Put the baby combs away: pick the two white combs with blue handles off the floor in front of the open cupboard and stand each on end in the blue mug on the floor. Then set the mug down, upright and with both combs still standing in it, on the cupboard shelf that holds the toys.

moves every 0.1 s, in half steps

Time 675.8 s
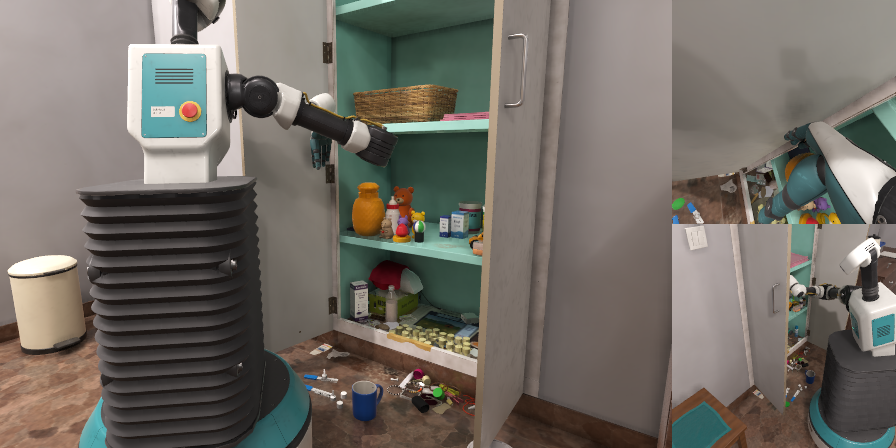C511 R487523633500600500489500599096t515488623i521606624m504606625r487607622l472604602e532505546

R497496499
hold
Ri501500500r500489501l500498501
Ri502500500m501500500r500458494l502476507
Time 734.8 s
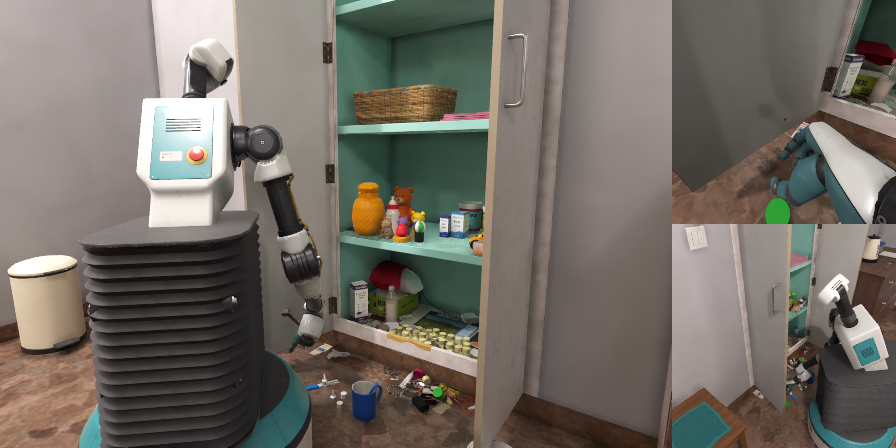C511 R463687613450582526534490594016t515525624i515569625m506543575r490540566l479539559e479584533

R541510501498508462500
R556518495491516461500
R563524486483520464500
R566528476479520468500
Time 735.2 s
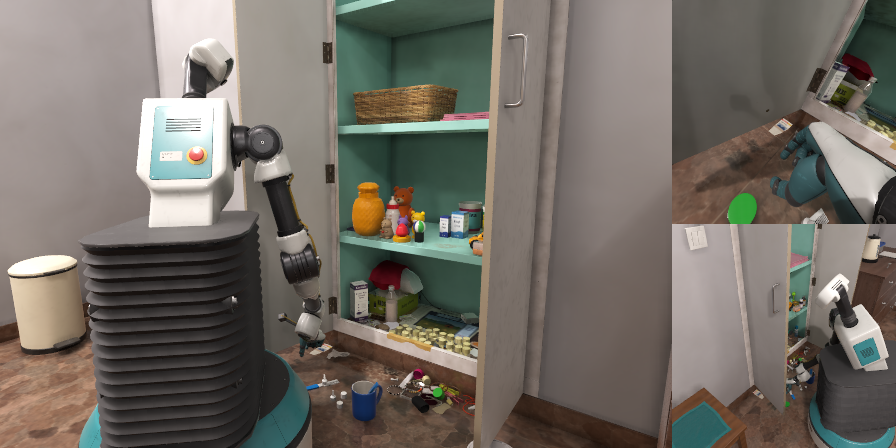C511 R474691612477594525538485591016t515525624i515569625m506543575r490540566l479539559e479584532

R567532467475516475500
R564532460475512480500
R562532456474510482500
R549524466480506487500
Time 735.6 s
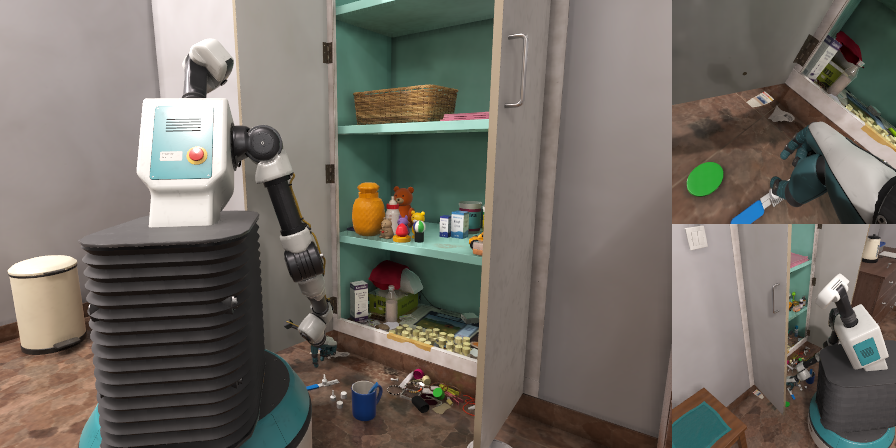C511 R488698604493599510545494589016t515525624i515569625m506543575r490540566l479539559e481583535

R529512480488504492500
R510502494
hold
hold
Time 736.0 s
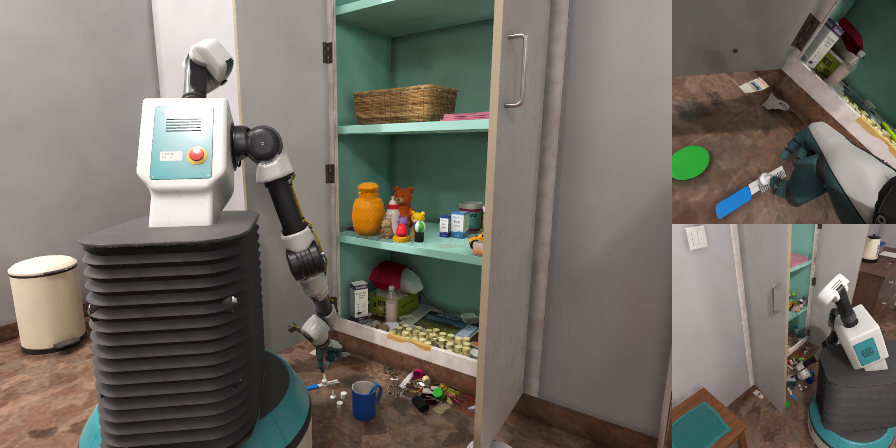C511 R492700602497600505546497589016t515525624i515569625m506543575r490540566l479539559e482583537

hold
R498508494496500500500t500504500i500497500
R497520493491500499500
R497526493491502499500
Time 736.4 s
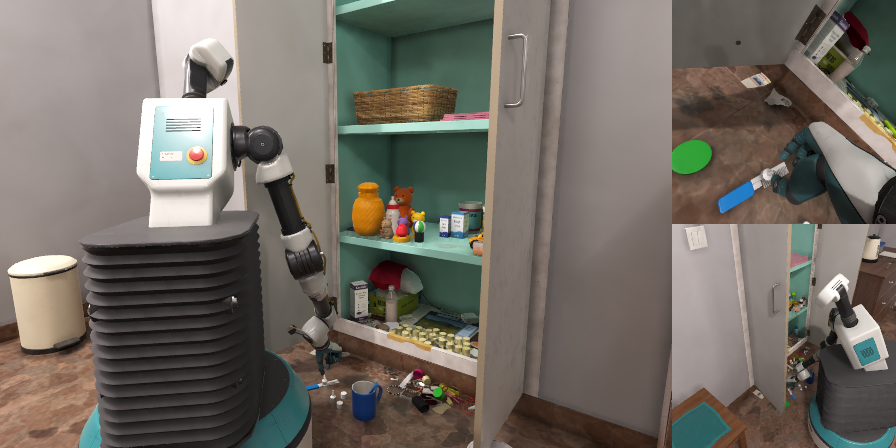C511 R492703601497600501546501589012t515528624i515567625m506543575r490540566l479539559e481583540

R498522494491502499500t500501500i500499500
R496518495491500499500t501505499i501494499m500500498r500500498l500500499
R495512498491500499500t500501500i500499500m500500499r500500499l500500501
R496506500t501506499i501494499m500500498r500500498l500500499
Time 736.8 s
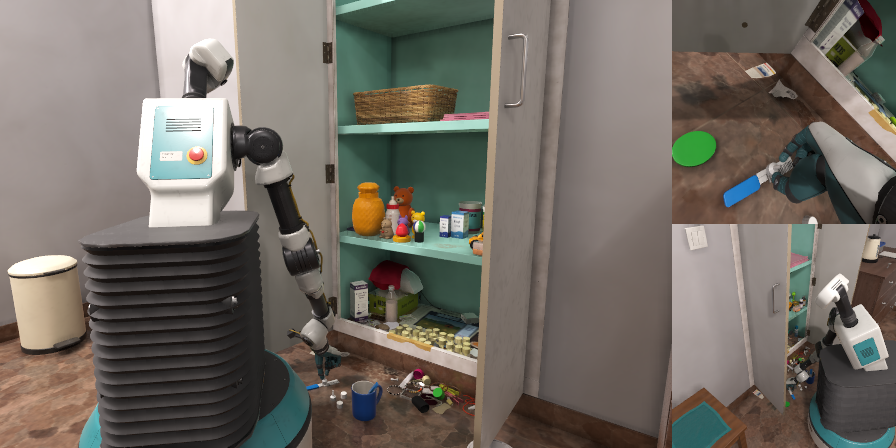C511 R491708600497600495547506588007t515531624i516564625m506543573r490540565l479539559e478583549

Rt500499500i499500500m500500501r500500501l500500501
Rt500506499i500494499m500500499r500500499l500500499
Rt499500500i500501500m500500501r500500501l500500501
Rt500506499i501495499m500500499r500500498l500500499
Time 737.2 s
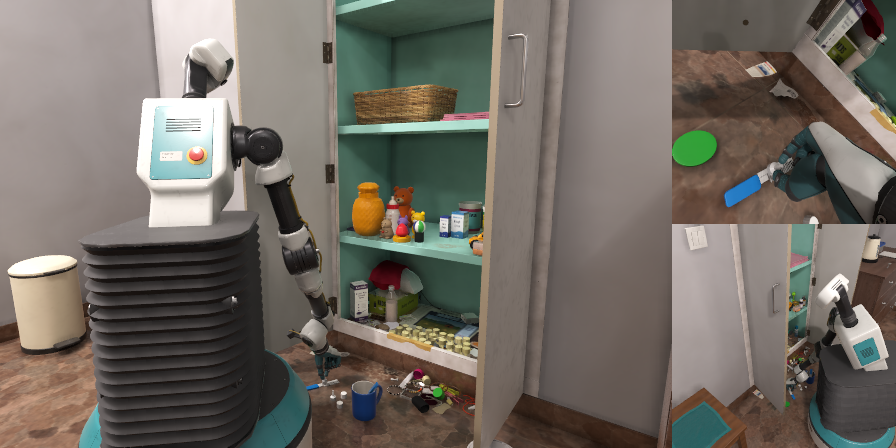C511 R491708600497600495547506588002t515534623i516561624m506543573r490540565l478539559e477583551

Rt500495501i499504501m500500502r500500501l501500501
hold
hold
hold
hold
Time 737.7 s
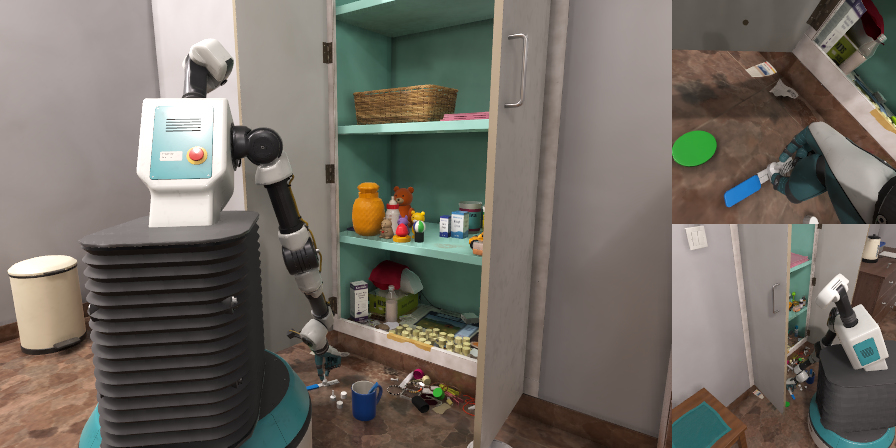C511 R491708600497600495547506588008t515530624i515564625m506543575r490540566l479539560e477583551

hold
Rt500504500i501496500
hold
Rt500504500i500496500
Rt500503500i500496500
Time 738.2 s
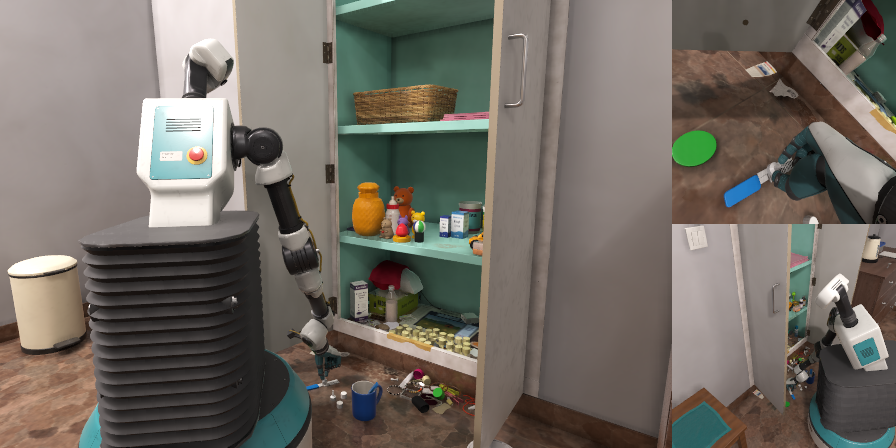C511 R491708600497600495547506588002t515534624i516560625m506543575r490540566l479539560e477583551

Rt500503500i500496500
Rt499503500i500496500
Rt499503500i500496500
Rt500503500i501496500
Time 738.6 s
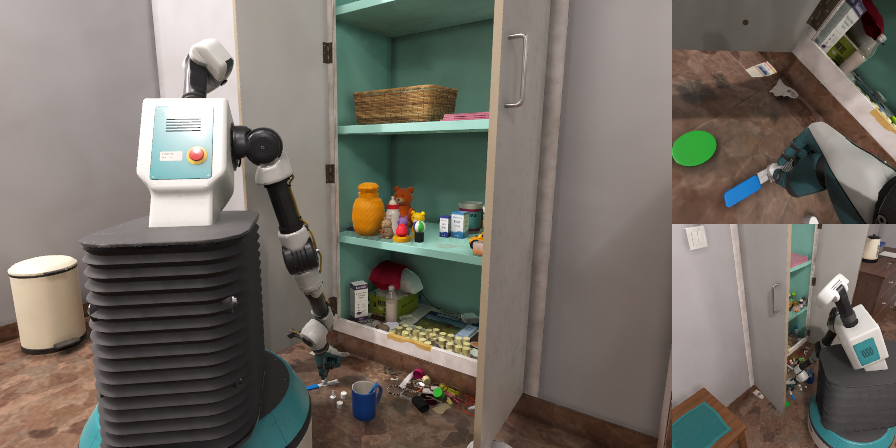C511 R491708600497600495547506588000t515537624i516555626m506543575r490540566l479539560e477583551

Rt500502500
Rt501503499i501496499m500500499r500500499l500500499
Rt501505498i501495498m500500497r500500497l500500497
Rt501507498i501494498
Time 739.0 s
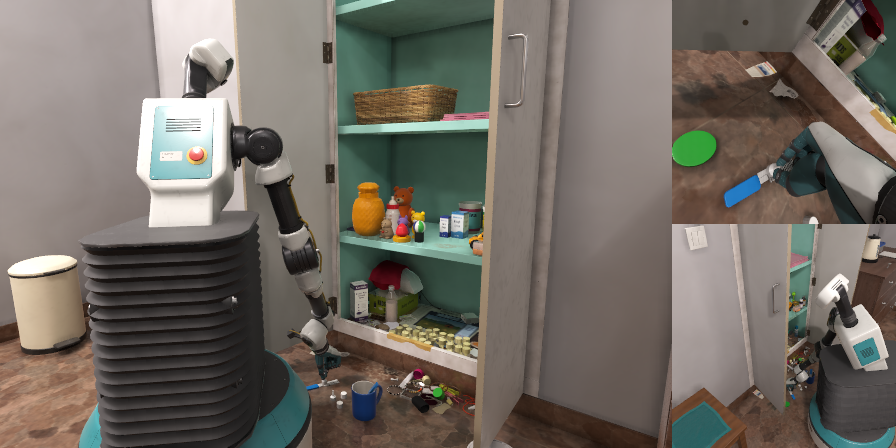C511 R491708600497600495547506588000t515537624i517554625m506543573r490540564l479539558e477583551

Rm500500497r500500497l500500497
Rm500500497r500500497
Rm500500497l500501498
hold
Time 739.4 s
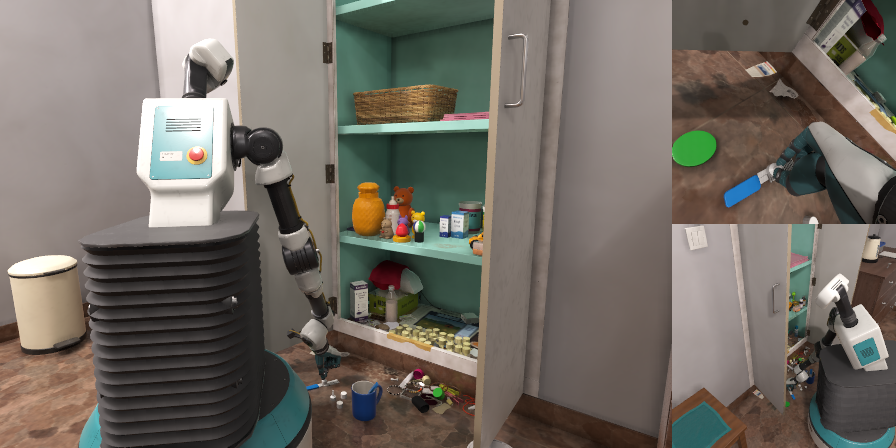C511 R491708600497600495547506588000t515538624i517554626m506543569r490540561l478540555e477583551

R500492500502502499500m500500497r500501498l500501498
R502486499504508499500
R496482500504514499500
R488480503503522501500
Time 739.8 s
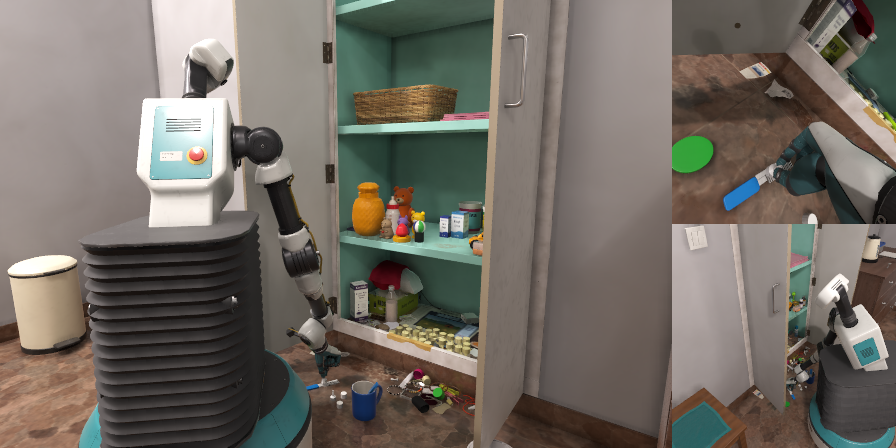C511 R491706600498600497553504585000t515538624i517554626m506543567r490541559l478541554e478584546

R478484509503528501500
R475490512501532502500
R473498513499530503500
R475502514499528503500
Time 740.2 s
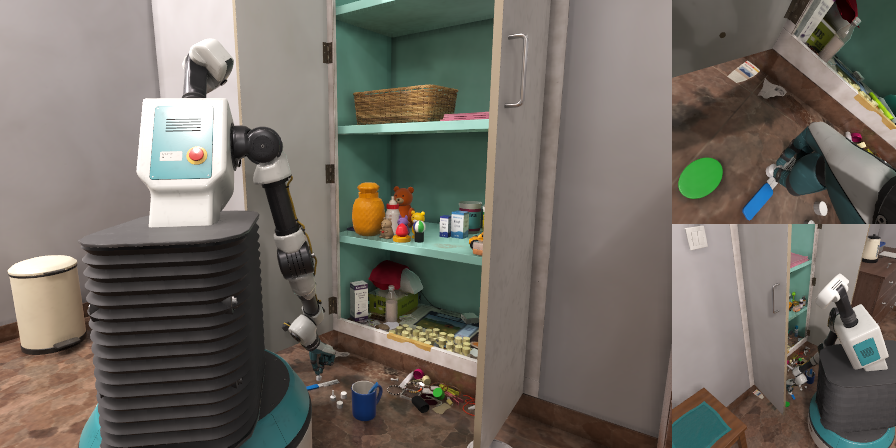C511 R486705602495600497569505572000t515538624i517554626m506543567r490541559l478541554e474585545

R479506513499524503500
R486510508499518503500
R495510504497512503500
R498508501497506503500
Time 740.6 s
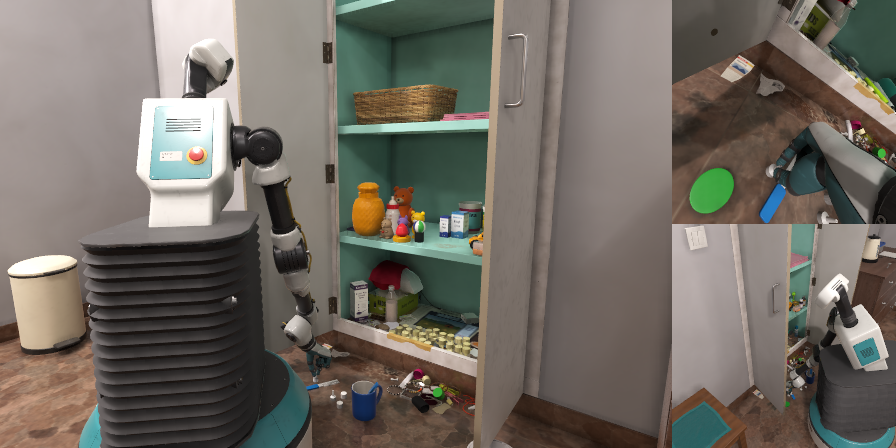C511 R483708604493600497577508564000t515538624i517554626m506543567r490541559l478541554e470584555

R499502498
hold
R499496498
hold
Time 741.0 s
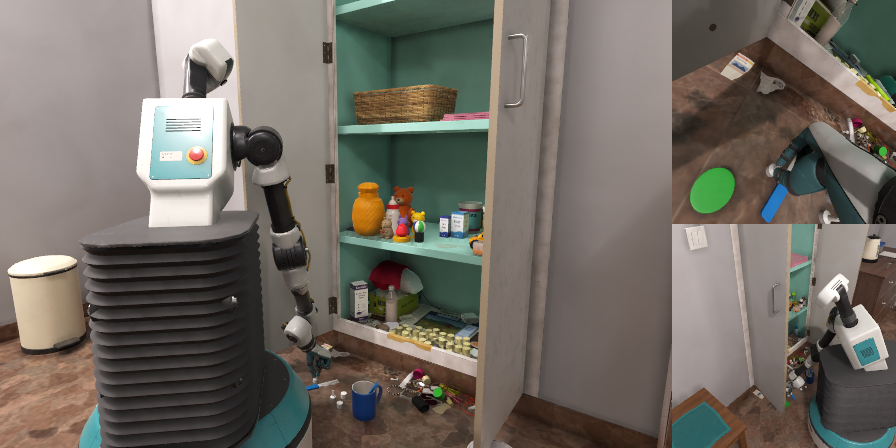C511 R483709604492600497577508564000t515538624i517554626m506543567r490541559l478541554e469583559

hold
hold
Rt501504499i500495498r500501500
Rt500501500i500498500r500501500
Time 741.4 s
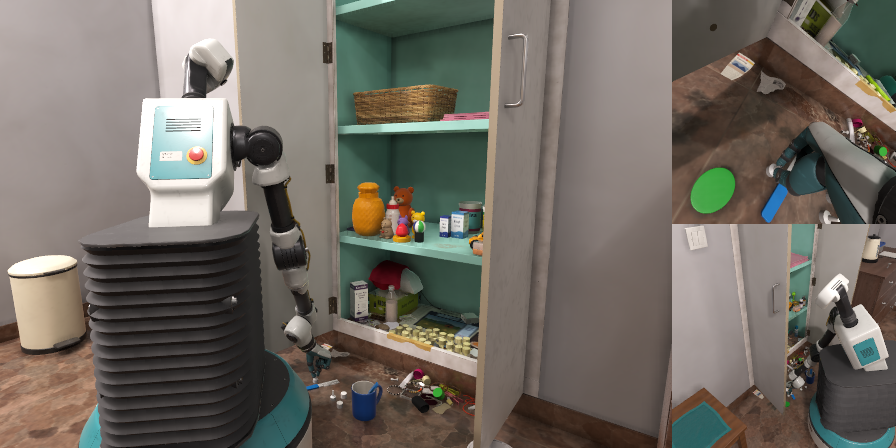C511 R483709604492600496577508564000t515538624i516554626m506543567r490541559l478541554e468583560

Rt500499500i500501500r500499500
Rt500497500i500503500r500499500
Rt500495500i500506500
Rt500487500i499515500m500500502r500500502l500499502
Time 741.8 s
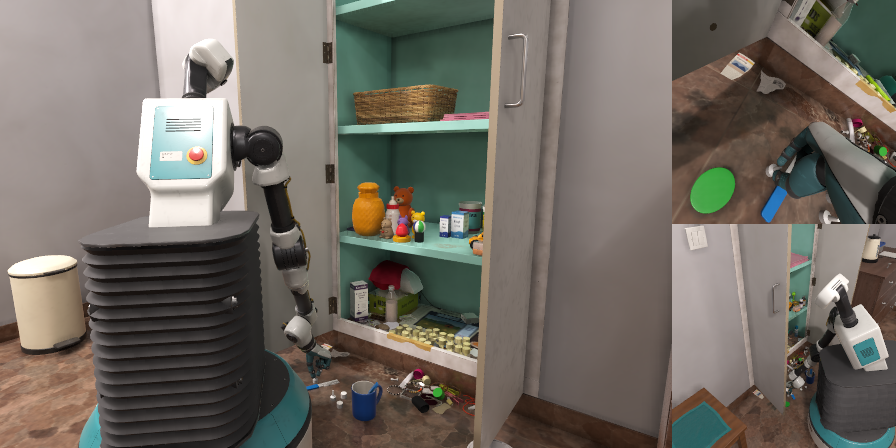C511 R483709603492600496577508564001t515535624i517557626m506543567r490541559l478541554e468583560

Rt500490500i499512500m500500505r500499503l501498503
Rt500494500m500500505r500498503l501498503
Rt500499500m500500505r500499503l501499503
Ri499500500m500500502
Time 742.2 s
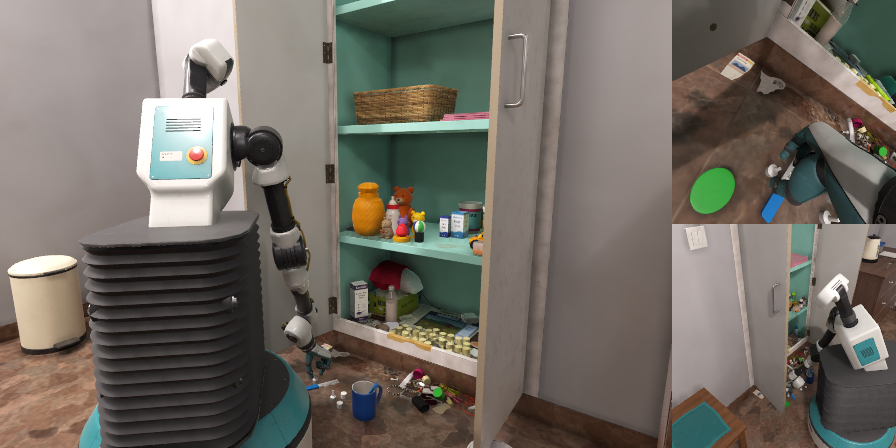C511 R483709604492600496577508564016t515525624i516569626m506543572r490539563l479538557e468583560

R499494498503500501500t500496500i499504500m500500502r500500502
R501486497513500501500t500495500i500505500r500501501l500500501
R504478494527500502500r500501501
R502466495535502506500t500486500i500514500r500501501l500501501
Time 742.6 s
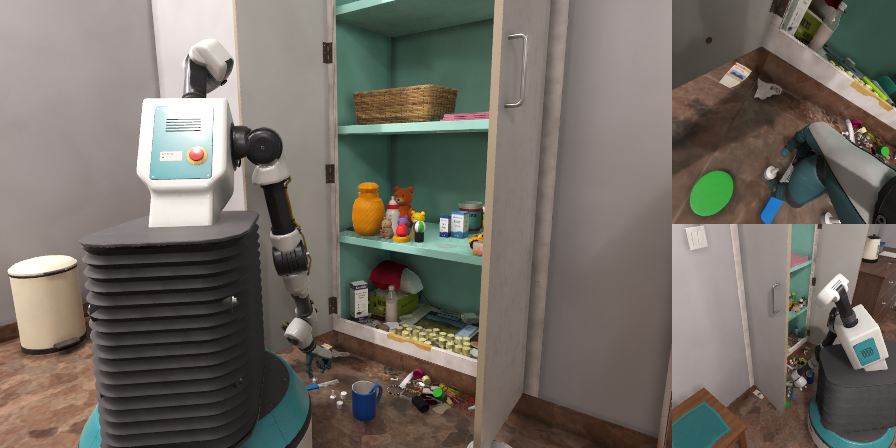C511 R484707603491600504577504564022t515521624i515573626m506543574r490540565l479538559e470585551

R497456499537502507500t500495500i499504500
R505456491531492503500t500486500i500512500
R515462483525480492500t500479500i500520500
R522470480516472485500t500476499i500521499
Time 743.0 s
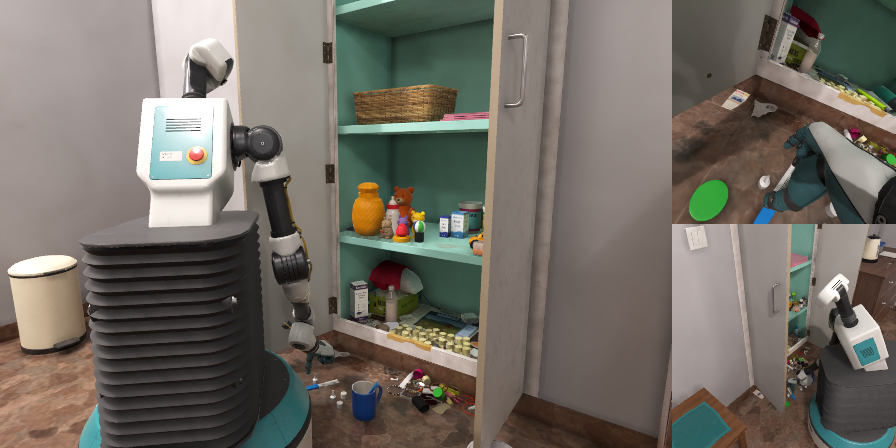C511 R485699602490596526571489569056t515498625i515596626m506543574r490540566l479539559e472585534

R519476482510468483500t500484498i500515497
R518480480506468483500
R516482481504468483500
R516484481502470484500
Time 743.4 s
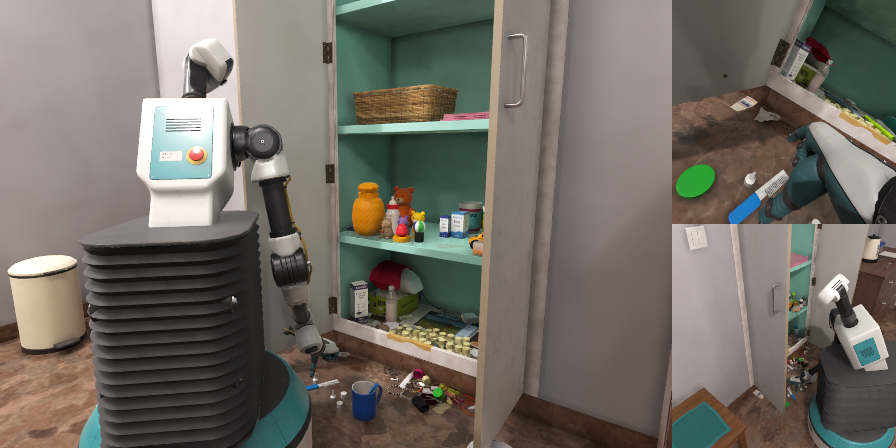C511 R489696599495596528553479582071t515488623i515605624m506543574r490540566l479539559e472585527

R516488481500470483500
R515490483498472484500
R512492482496472484500
R510494481496472484500
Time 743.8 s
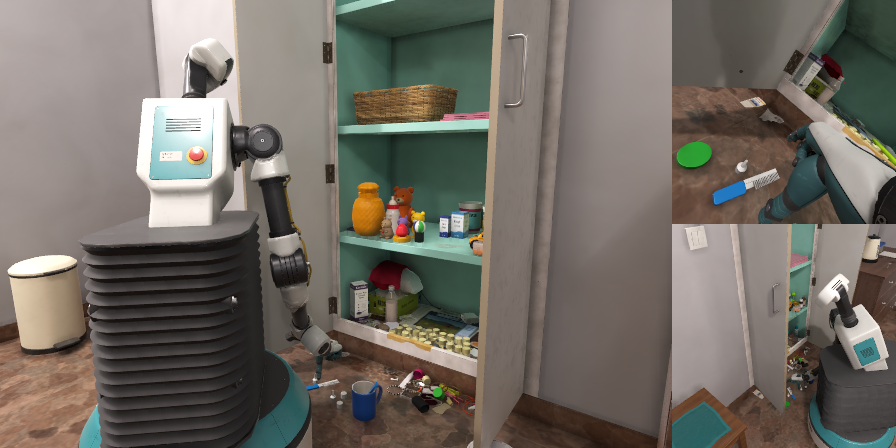C511 R492695595499597525533477591071t515488623i515605624m506543574r490540566l479539559e472584524

R508496482494472485500
R504498483492470484500
R504500483490470485500
R502502482488468485500
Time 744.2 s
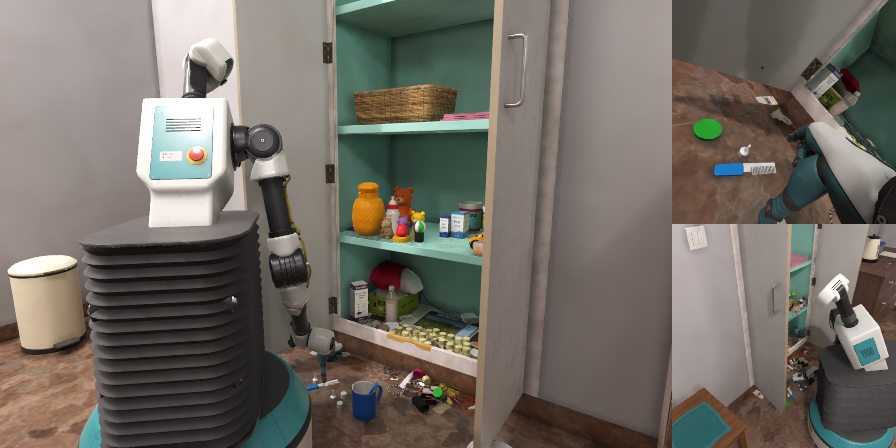C511 R494696591505598519512480597071t515488623i515605624m506543574r490540566l479539559e472584524

R500504483488468485500
R498506484487468484500
R496508484485466484500
R496510484485464484500
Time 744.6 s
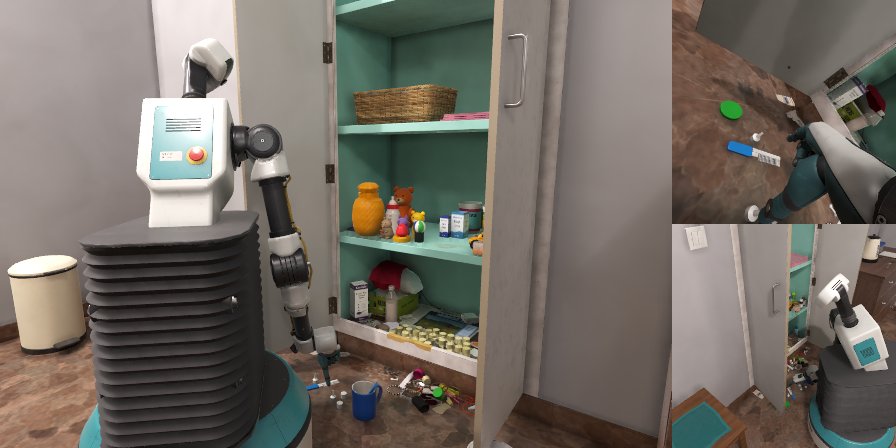C511 R493698588512599511488490599071t515488623i515605624m506543574r490540566l479539559e472584525

R495512483485464484500
R495512481483466485500
R493510481484470487500
R496506489490480491500
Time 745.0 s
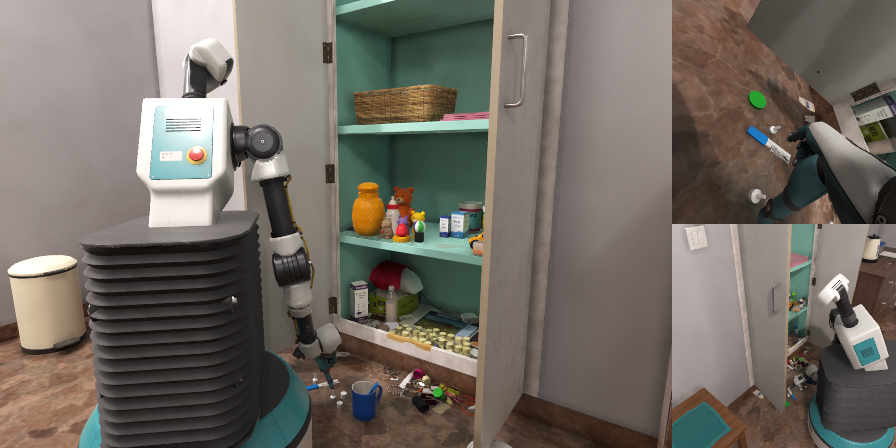C511 R493701584519598504466503594071t515488623i515605624m506543574r490540566l479539559e473585527

R498502494497490497500
hold
hold
hold
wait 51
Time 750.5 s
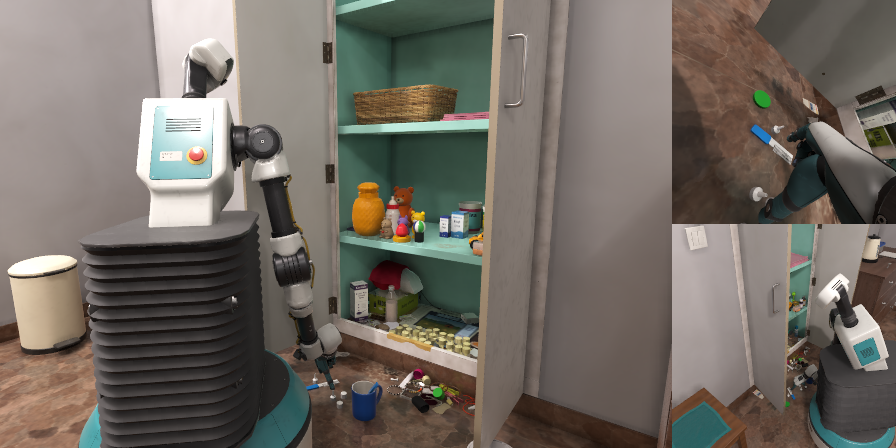C511 R493702584520598504464504593071t515488623i515605624m506543574r490540566l479539559e473585528

R499510503491500495500
R497524503481500490500
R494530507476502488500
R496530506476502488500
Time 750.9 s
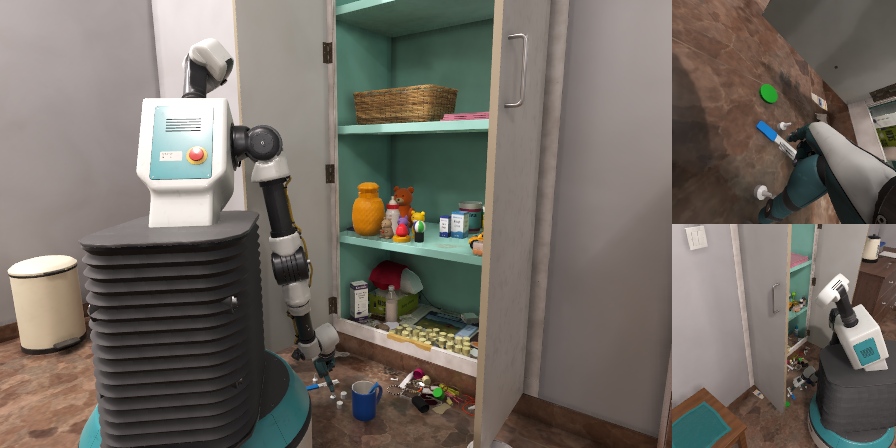C511 R493705584524597496464512593071t515488623i515605624m506543574r490540566l479539559e471586535

R498522507479498491500
R498512505483496494500
R495504498488496498500
R488498496496494501500
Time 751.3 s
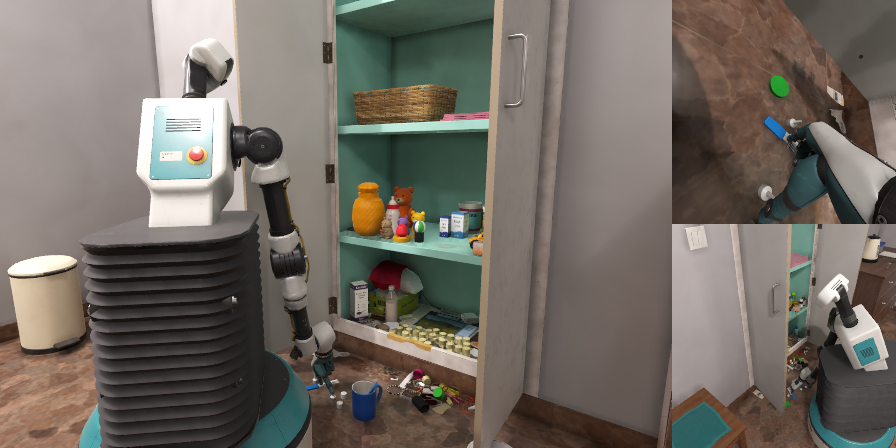C511 R492710584529594483464527590071t515488623i515605624m506543574r490540566l479539559e469585547

R484498491500492504500
R481498490500490504500i502500500
R479496489498488507500
R475496486497484508500
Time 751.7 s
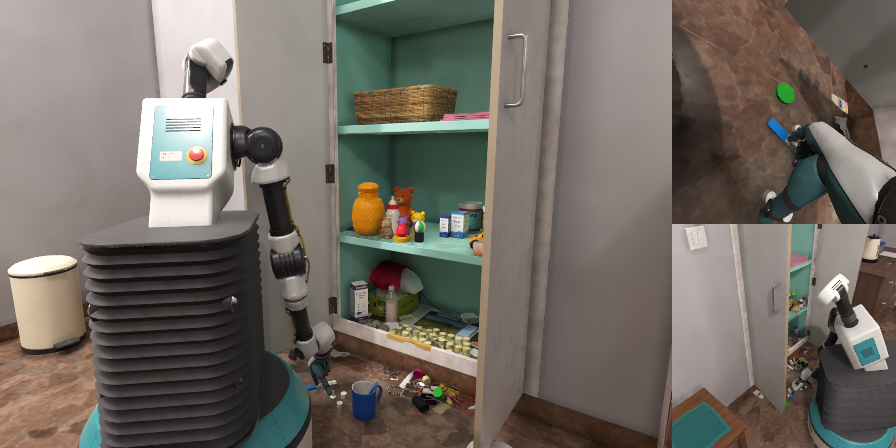C511 R489710583527595485458526587071t515488623i514606623m506543574r490540566l479539559e469586546

R471498486495480510500i502500501
R464498486494478513500
R463496487493478514500i502499501
R463496487490476513500i502499500
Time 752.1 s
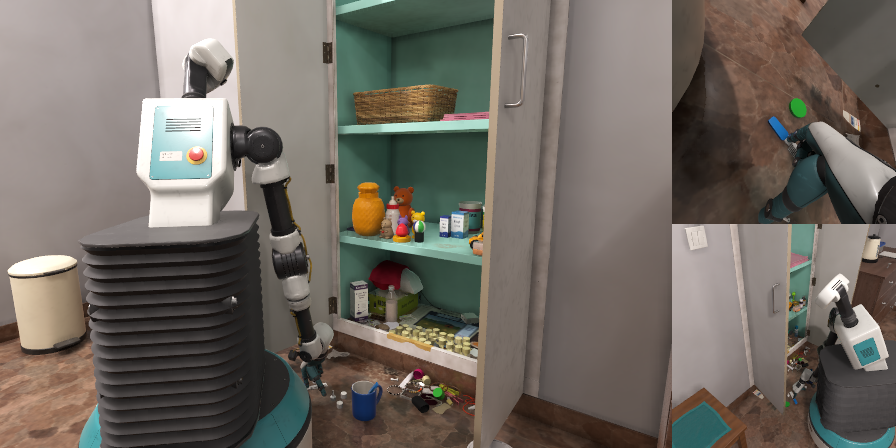C511 R483710581522596485446525580071t515488623i515605624m506543574r490540566l479539559e470585546

R463496487489476511500
R461496488489476511500i502500500
R466496490488480509500
R471494492489484504500
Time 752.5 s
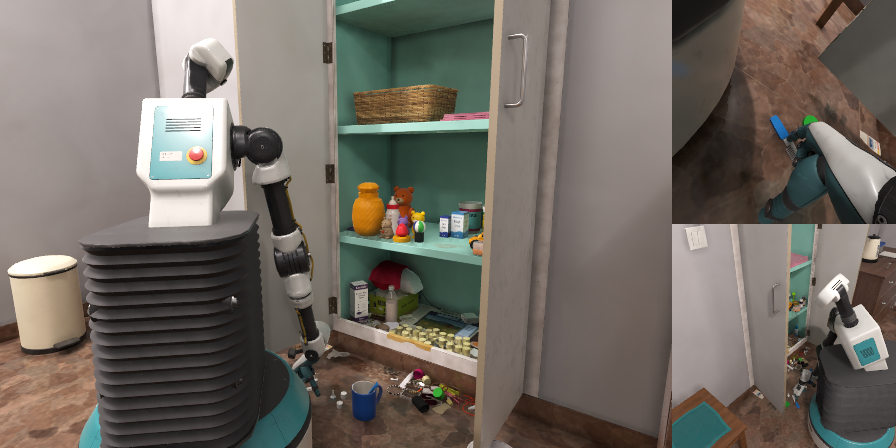C511 R475710579517597482431525568071t515488623i515605624m506543574r490540566l479539559e471585549

R478494494490486502500
R483494494493488503500i501499500
R494484502495490509500i501498501
R505474507494488513500i501497501
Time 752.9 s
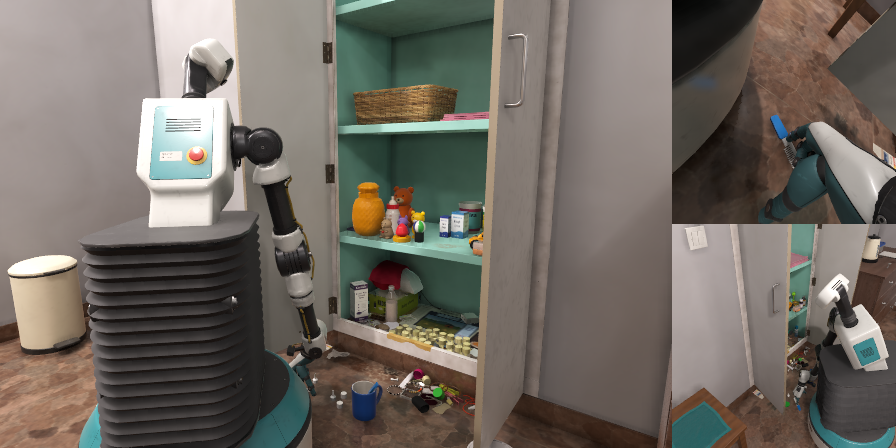C511 R471709578516596478425526561070t515488623i516604624m506543574r490540566l479539559e472585550

R508466514493480516500i499500500
R498466516493470516500i499502499
R484474519499460509500
R469484519504454500500
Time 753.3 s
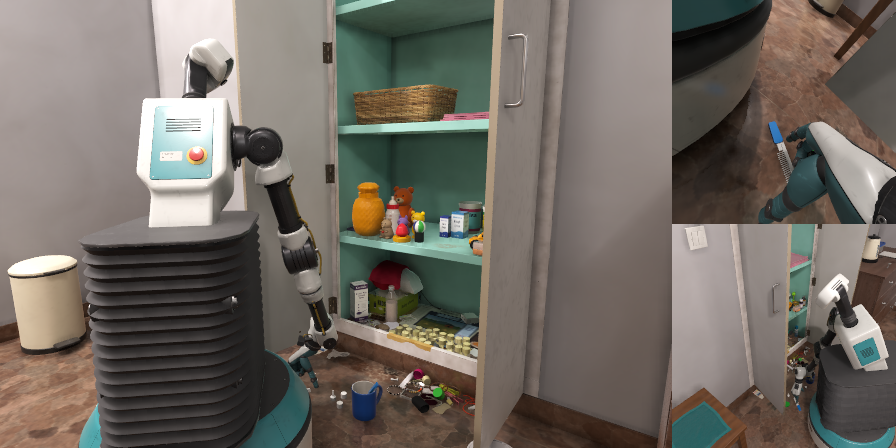C511 R471704581512597477413521544071t515488623i516605624m506543574r490540566l479539559e477583553

R462492519507452497500
R463494521509452496500
R466494522510452494500
R471494518510456494500
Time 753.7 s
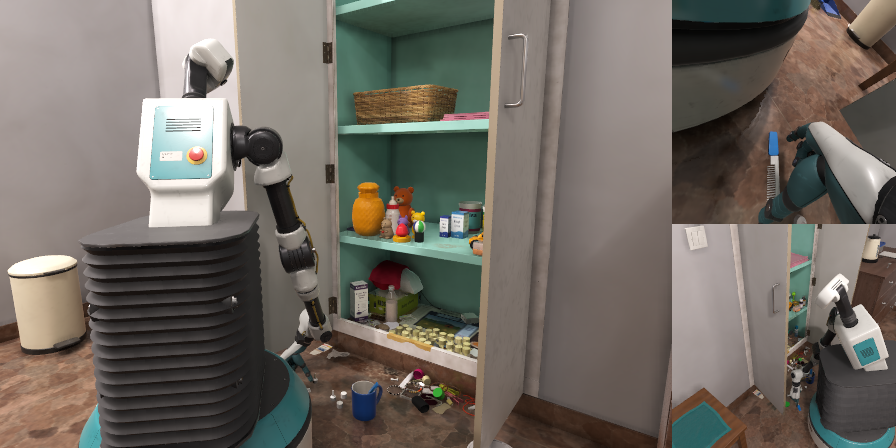C511 R465704585520597489403522515071t515488623i516605623m506543574r490540566l479539559e474583555

R482494514507470495500
R491494506
hold
hold
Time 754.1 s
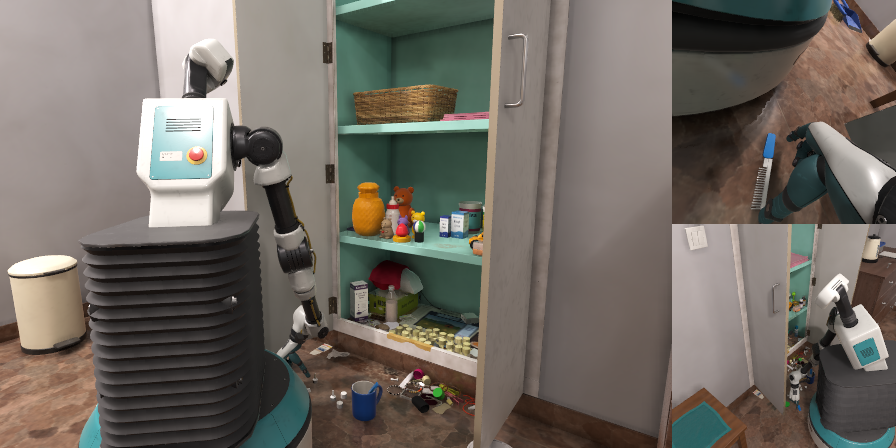C511 R462703587523597494403523502071t515488623i516605623m506543574r490540566l479539559e473583555

hold
hold
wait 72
R493512494505496490500
R488524492509494479500
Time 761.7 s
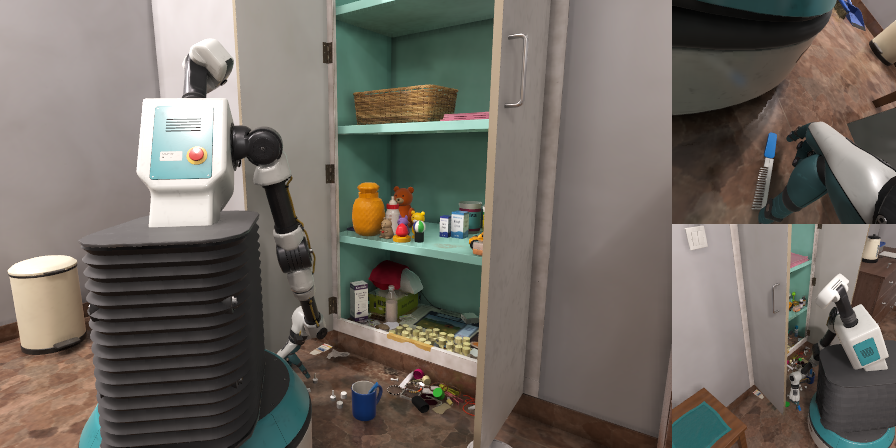C511 R462705587527596496404527501071t515488623i516605623m506543574r490540566l479539559e472583555

R486526491510492477500
R493516494512492480500
R497508493507492491500
R503502486503494497500
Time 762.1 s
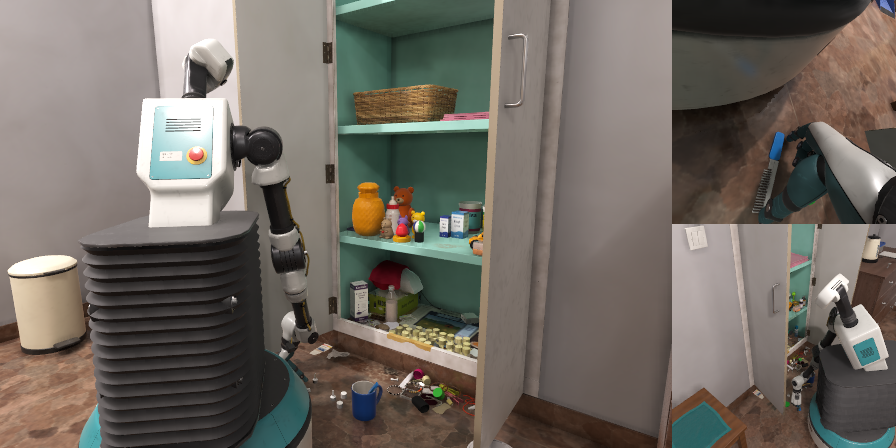C511 R461709586537593503407537499071t515488623i516605623m506543574r490540566l479539559e468584555

R506498483501492502500
R509496475499490503500
R514496469499488503500
R517498467499488503500
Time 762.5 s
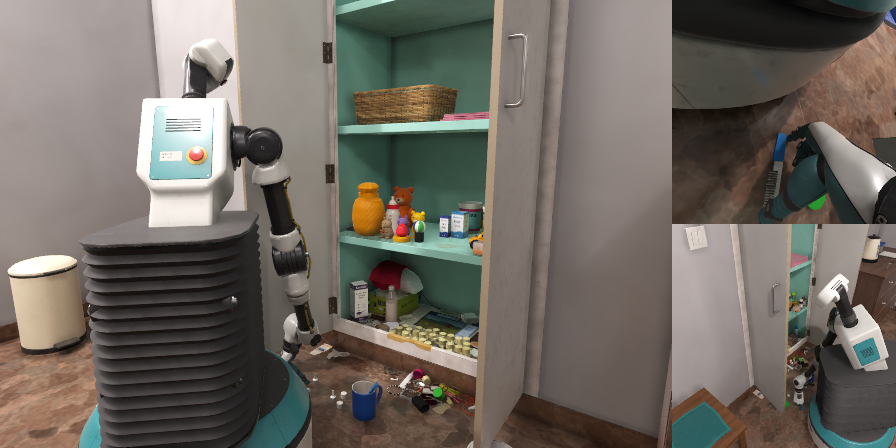C511 R463709581535593505407535492071t515488623i516606623m506543574r490540566l479539559e469585552

R523498461501486504500
R531496458504484505500
R538496455505482502500
R543496462507482502500
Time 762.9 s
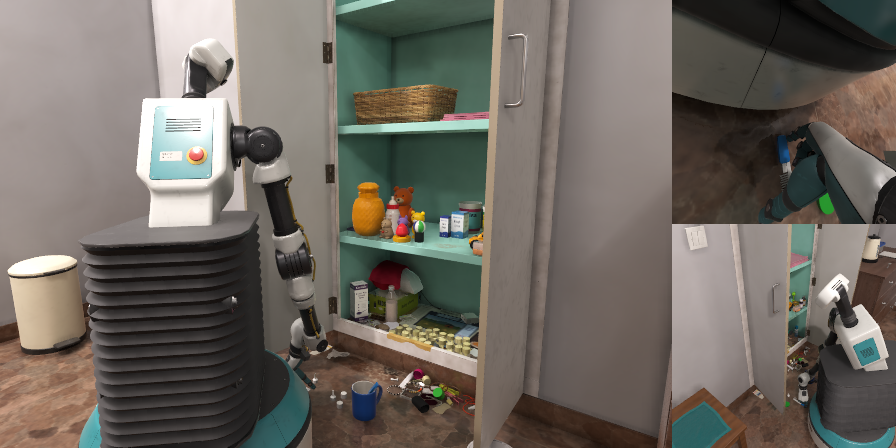C511 R469709573532594511407533482071t515488623i516606623m506543574r490540566l479539559e473585544

R549496466510482498500
R552494469512482497500
R552494475511484496500
R555492482510484494500
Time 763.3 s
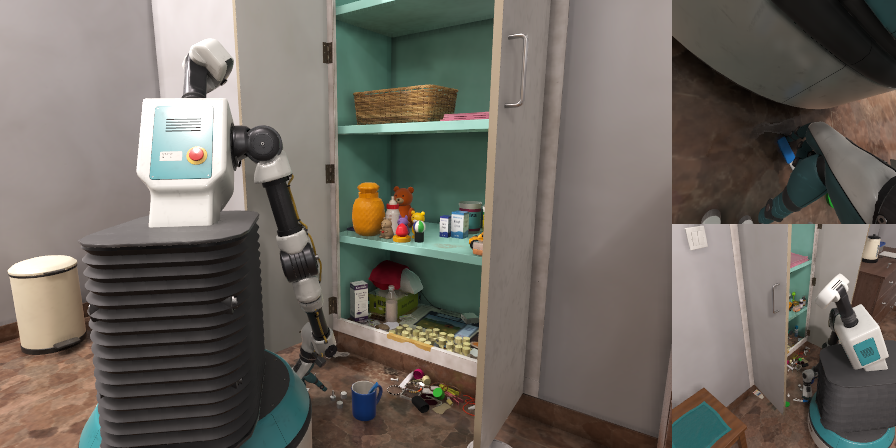C511 R479709568532592522411537474071t515488623i516606623m506543574r490540566l479539559e477584537

R556492489512484491500
R558492494511484489500
R555492502511488489500
R552492505508490488500
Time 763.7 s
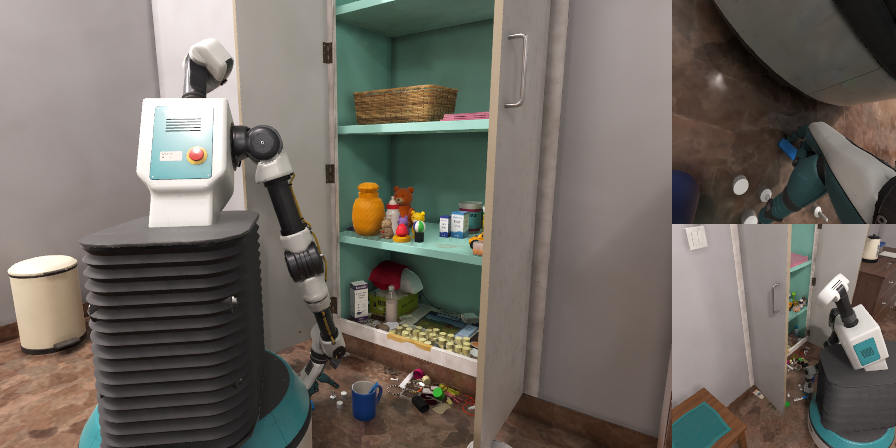C511 R490708568535588531416544469072t515488623i515607623m506543574r490540566l479539559e481583534

R546492508508492488500
R537494511507494491500
R525494509505496491500i500498501
R520496512
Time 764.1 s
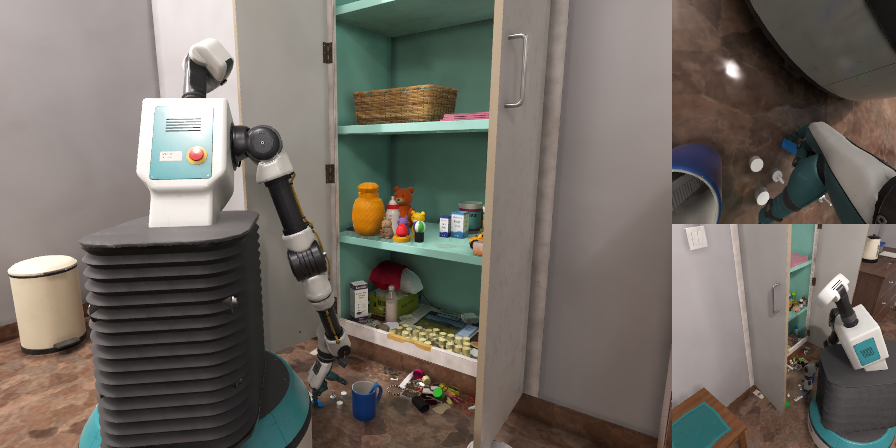C511 R497707569538585536420550467072t515488623i514608622m506543574r490540566l479539559e483582534

R511496506i501495502
Ri501494502
Ri501494502
Ri501495501
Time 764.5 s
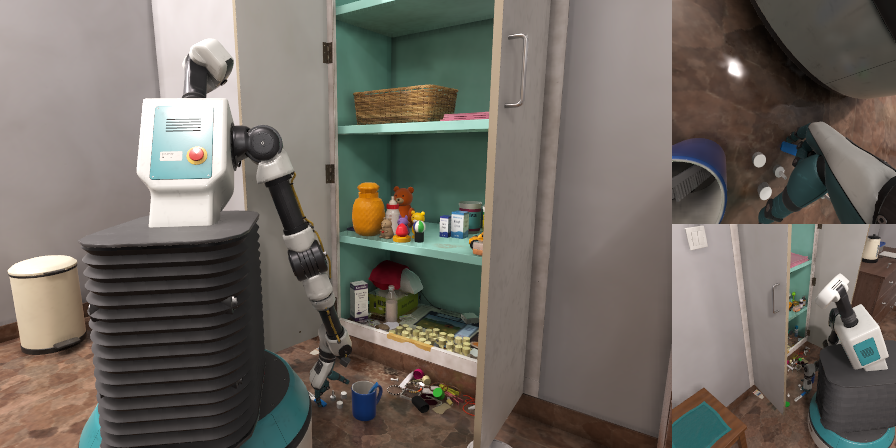C511 R498707570539585536420550467070t515488623i515603624m506543574r490540566l479539559e484582535

Ri501498501
Ri500503499
Ri499504499
Ri499505499
Ri499505499
